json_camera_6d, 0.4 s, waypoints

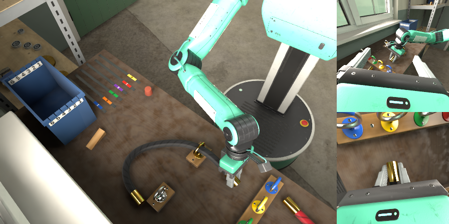R 205 213 775, 7 80 60, -70 46 -54, 27. L 452 77 551, -97 7 22, 11 -72 69, 110. Camera 805, -6 -54 -84
{"right": {"position": [0.205, 0.213, 0.775], "rotation": [0.711, 0.381, -0.591, -0.699, 0.464, -0.543], "gripper": 0.027}, "left": {"position": [0.452, 0.077, 0.551], "rotation": [-0.202, -0.694, -0.691, 0.106, -0.717, 0.689], "gripper": 0.110}}

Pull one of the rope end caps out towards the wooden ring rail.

{"right": {"position": [0.222, 0.224, 0.772], "rotation": [0.741, 0.349, -0.573, -0.665, 0.497, -0.557], "gripper": 0.000}, "left": {"position": [0.452, 0.077, 0.551], "rotation": [-0.202, -0.695, -0.690, 0.106, -0.716, 0.690], "gripper": 0.110}}
